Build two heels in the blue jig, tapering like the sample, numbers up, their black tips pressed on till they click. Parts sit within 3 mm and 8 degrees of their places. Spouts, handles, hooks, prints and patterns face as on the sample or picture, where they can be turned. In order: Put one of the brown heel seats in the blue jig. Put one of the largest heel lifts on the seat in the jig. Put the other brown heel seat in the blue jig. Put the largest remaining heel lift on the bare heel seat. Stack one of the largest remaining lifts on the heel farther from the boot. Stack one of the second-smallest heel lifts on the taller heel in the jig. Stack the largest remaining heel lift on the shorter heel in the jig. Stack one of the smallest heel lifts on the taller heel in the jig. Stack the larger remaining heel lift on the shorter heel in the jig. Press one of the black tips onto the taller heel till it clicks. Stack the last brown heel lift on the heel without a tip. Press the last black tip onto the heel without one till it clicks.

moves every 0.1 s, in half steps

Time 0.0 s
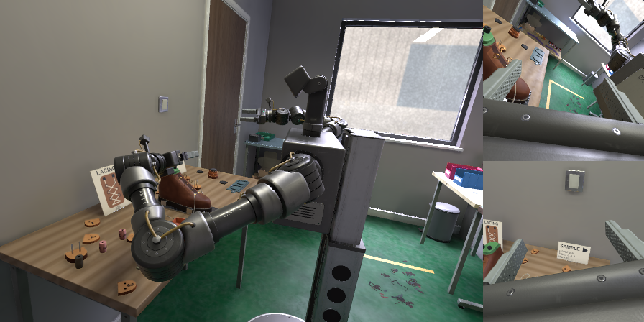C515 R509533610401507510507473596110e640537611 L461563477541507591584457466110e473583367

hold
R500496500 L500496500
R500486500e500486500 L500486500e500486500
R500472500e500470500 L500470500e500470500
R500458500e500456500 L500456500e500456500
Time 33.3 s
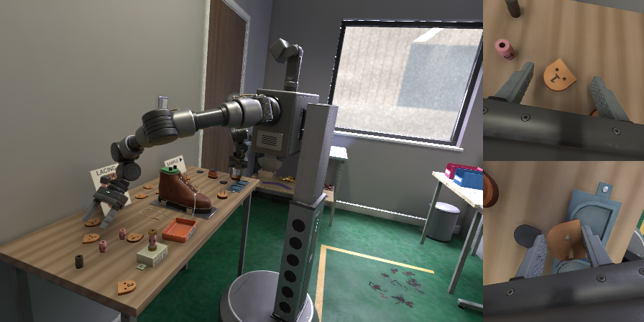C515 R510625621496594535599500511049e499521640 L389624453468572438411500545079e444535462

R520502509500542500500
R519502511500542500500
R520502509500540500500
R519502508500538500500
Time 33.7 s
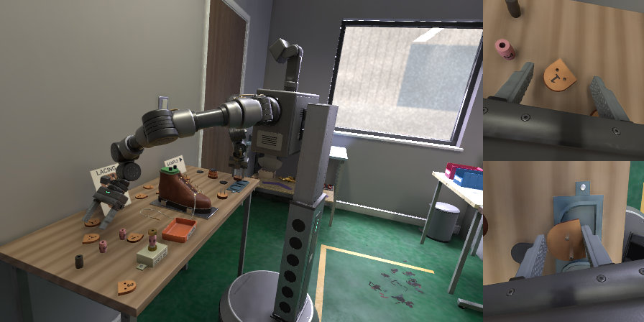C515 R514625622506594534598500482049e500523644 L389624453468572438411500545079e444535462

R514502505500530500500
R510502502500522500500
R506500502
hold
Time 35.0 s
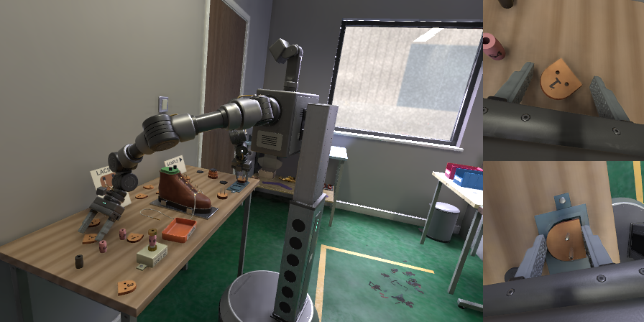C515 R520630626512594532594499466049e502528649 L388633450469572438411500545079e444540464

R501512498 L500504500500500500500
R500508500
hold
hold
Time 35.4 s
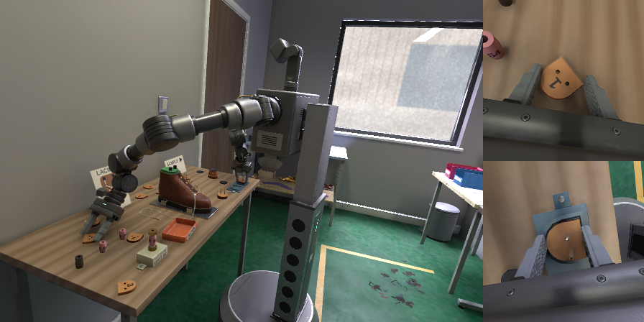C515 R520631625512594532594499466049e502530649 L388634450469572438411500545060e444541464

hold
hold
R500500500502500501514 L501480506500502500490
R500498500 L500458514500506500500
R499480502500498500500e497476498 L497440539500516500500e500460483
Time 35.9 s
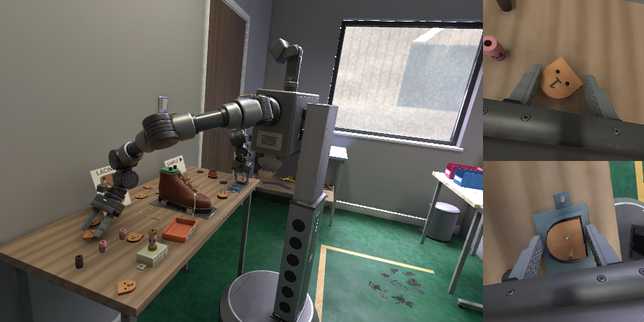C515 R520631625512594533594500466063e501530649 L387629451467572439412500548059e444539463

R494458508500496500500 L495432567500528500500
R478432524503486499500e495416504 L495430591500538500500
R463422543504478498500e502394508 L496434600500542500500
R448430561507468497500e508400513 L495438601500542500500
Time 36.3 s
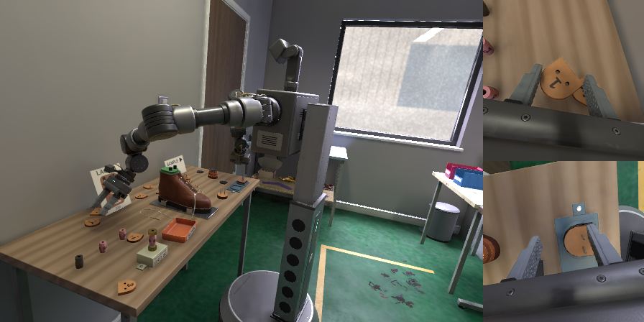C515 R516620630509593535597500474063e501515649 L387617467454572448425500566058e444531460

R439454570508462498513 L496442600500542500500
R435470576510458500500 L497442603500542500500
R434476581510458500500 L498440601500544500500
R438478579509458501500 L499440599500542500500e490464510
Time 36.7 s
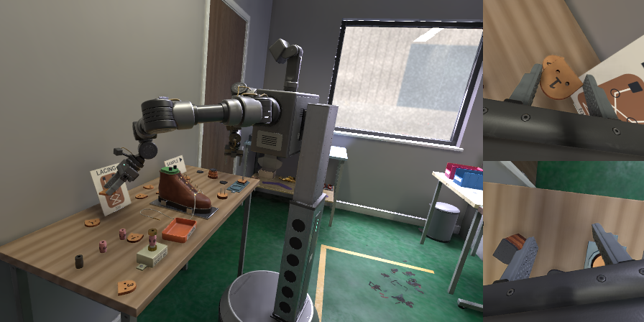C515 R502612646499591542600500504076e504505655 L386604489440572465450500587058e443527461

R442480577509458501500 L503440597500542500500e489458512
R445478576510458502500 L505440601500544500500e489450516
R451480573510458502500 L508444598500544500500e493460510
R458480568509458504500e535492561 L509446596500542500500
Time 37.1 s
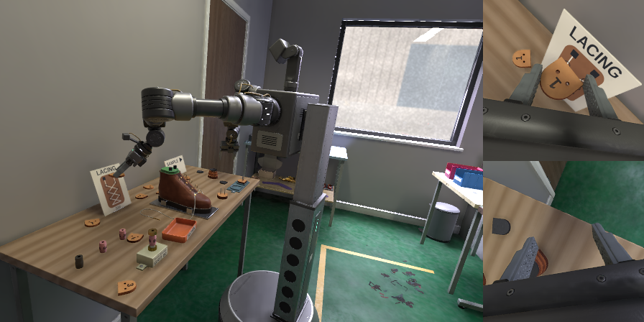C515 R491608660485588545595500532076e509500664 L387593508432572484477500597058e441518463

R462482566509456504500e543498571 L512446596500542500500
R471484560508458506500e548504575 L513448594500542500500
R477486554508458506500e558514582 L517454592500544500500
R484486547507458505500e569526590 L519468589500544500500
